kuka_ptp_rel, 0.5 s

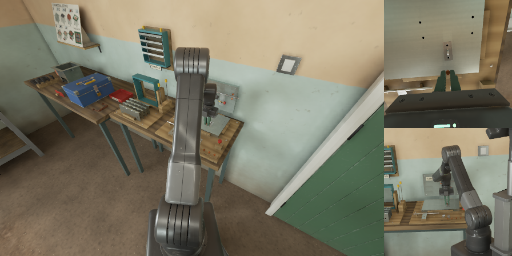R joints 13 54 67 0 59 26, 630 -200 66, -1 0 -100, -63 -78 0, 10. Torso joints 482. Base. Camera -85 -12 698, 73 -10 -68, -13 -99 0

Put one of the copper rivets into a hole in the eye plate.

PTP_REL {A1 1.23, A2 2.76, A3 -4.67, A4 0.01, A5 1.89, A6 -1.24}
GRIP(0.1)
